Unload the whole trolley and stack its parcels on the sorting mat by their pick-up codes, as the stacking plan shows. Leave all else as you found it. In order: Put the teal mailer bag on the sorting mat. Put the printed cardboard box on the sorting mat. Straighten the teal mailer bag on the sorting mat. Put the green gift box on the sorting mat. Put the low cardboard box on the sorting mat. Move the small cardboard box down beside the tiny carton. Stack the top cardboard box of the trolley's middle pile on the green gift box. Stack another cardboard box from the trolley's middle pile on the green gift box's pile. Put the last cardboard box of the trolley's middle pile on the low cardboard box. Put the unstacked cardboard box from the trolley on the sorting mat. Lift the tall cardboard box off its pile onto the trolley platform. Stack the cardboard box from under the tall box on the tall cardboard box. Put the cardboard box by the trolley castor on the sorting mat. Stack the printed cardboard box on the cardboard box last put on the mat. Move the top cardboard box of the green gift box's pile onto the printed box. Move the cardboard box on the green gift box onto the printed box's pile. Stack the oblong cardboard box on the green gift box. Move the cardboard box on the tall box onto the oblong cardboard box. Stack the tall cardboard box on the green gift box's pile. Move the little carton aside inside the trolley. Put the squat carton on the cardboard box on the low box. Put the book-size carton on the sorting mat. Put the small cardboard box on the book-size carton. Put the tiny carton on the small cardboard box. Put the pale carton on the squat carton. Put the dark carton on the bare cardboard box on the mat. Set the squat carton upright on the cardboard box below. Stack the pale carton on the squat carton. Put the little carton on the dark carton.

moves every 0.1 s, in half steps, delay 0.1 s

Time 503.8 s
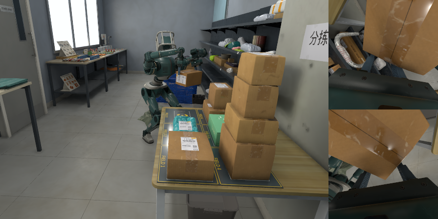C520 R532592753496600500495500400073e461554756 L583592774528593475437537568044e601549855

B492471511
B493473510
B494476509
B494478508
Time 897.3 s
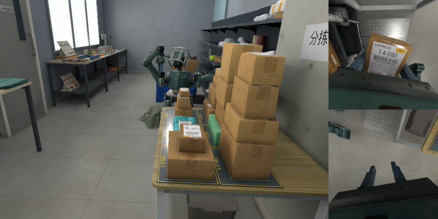C520 R490589761503598482539482410044e454575825 L616619732500600500404500529080e629597798

R500456500e503458499 L500454500e496456500
R500448500e507456499 L500448500e492454498
R500450500e507456499 L500450500e494454499
R500456500e502458501 L500458500e498458499
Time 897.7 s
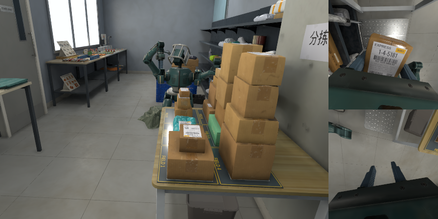C520 R490578761503598482539482410044e455563825 L615608732500600500404500529080e628585798

R500460500e500460500 L500460500e500460500
R500460500e500460500 L500458500e500458500
R500462500e497460501 L500460500e502460501
R500462500e497460501 L500462500e504460500
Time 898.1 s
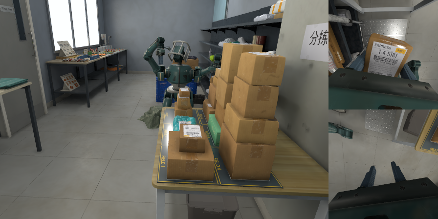C520 R490569761503598482539482410044e455554825 L615599732500600500404500529080e628576798

R500458500e500458500 L500458500e502458501
R500456500e500458500 L500454500e498456499
R500458500e500458500 L500456500e500456500
R500458500e500458500 L500458500e502458501
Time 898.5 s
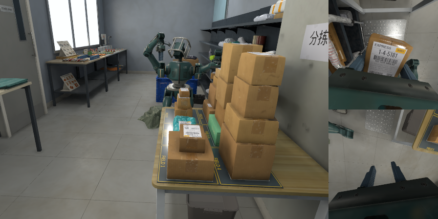C520 R490559761503598482539482410044e455545825 L615589732500600500404500529080e628567798

R500458500e500458500 L500458500e502458501
R500462500e497460501 L500462500e502460501
R500470500e493462501 L500470500e508464502
R500482500e493474501 L500480500e509476500
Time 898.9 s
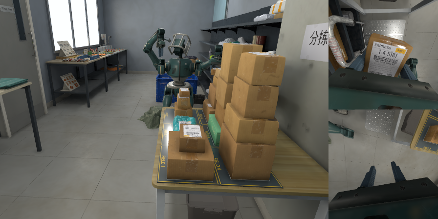C520 R490551761503598482539482410044e454536825 L615581732500600500404500529080e629558798

hold
hold
hold
hold
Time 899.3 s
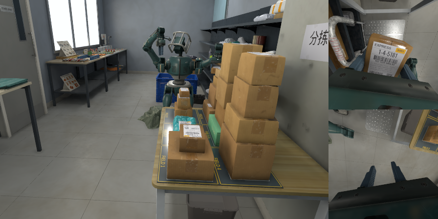C520 R490550761503598482539482410044e454535825 L615580731500600500404500529080e629557798

hold
hold
B501497501
B501494504
B502491506
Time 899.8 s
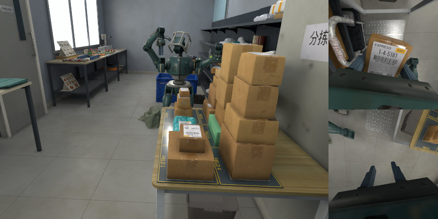C520 R490549761503598482539482410044e453535825 L615579732500600500404500528080e629557798

B502488508
B503484510
B504481512
B504478513
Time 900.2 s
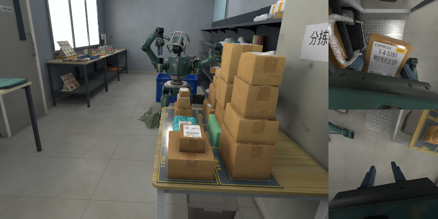C520 R487549759503598482542482411044e448535821 L613579733500600500403500526080e624557800

B505475515
B505473517
B506471519
B507469520
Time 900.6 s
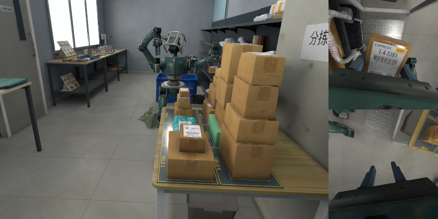C520 R482549755504598482546482413044e439535815 L609579735500600500402500521080e616557802

B507467521
B507465522
B507464523
B508462524
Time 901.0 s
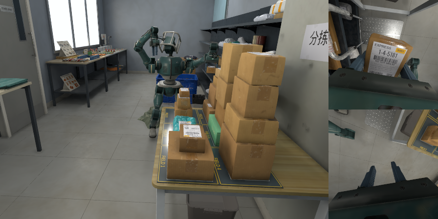C520 R476549750505598482551482416044e431535808 L604579737500600500401500515080e609557805

B508462524
B508461525
B508462524
B508462524
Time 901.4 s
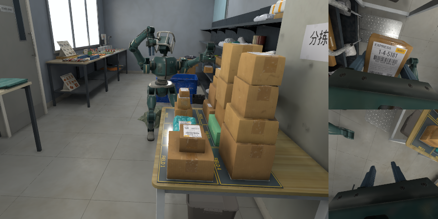C520 R469549742507598483557482420044e420535797 L598579739500600500400500508080e597557807

B508462524
B508463524
B507465522
B507466521
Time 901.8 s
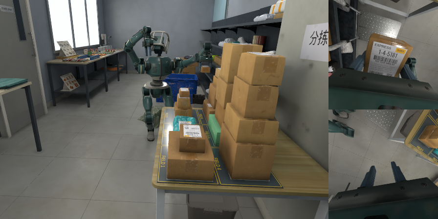C520 R462549734508598483563482425044e407535783 L590579741500600500400500500080e583557809

B507468521
B506469520
B506471518
B505474516
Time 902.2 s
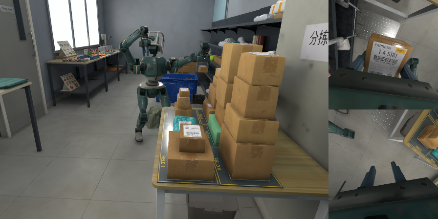C520 R457549727509598484568482429044e400535773 L585579743500600500400500494080e573557810

B505477515
B504480513
B503483511
B503486509
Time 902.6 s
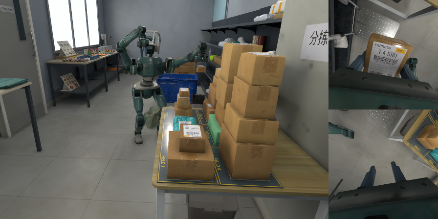C520 R454549722510598484571482432044e395535766 L581579743500600500401500489080e567557810

B502489507
B501492505
B501496502
B502498500
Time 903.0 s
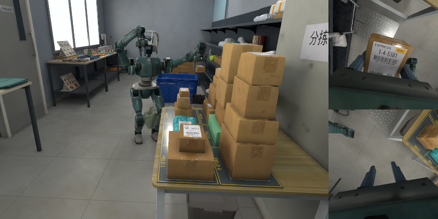C520 R452549720510598485572482433044e393535764 L579579744500600500401500487080e564557809

B504498499
B509495497
R498500499 B515492495
B521489493
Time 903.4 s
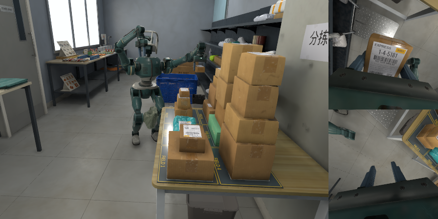C520 R452549718510598484572482433044e392535762 L578579741500600500401500488080e564557807

B526487491
B531484490
B536481489
B539479487
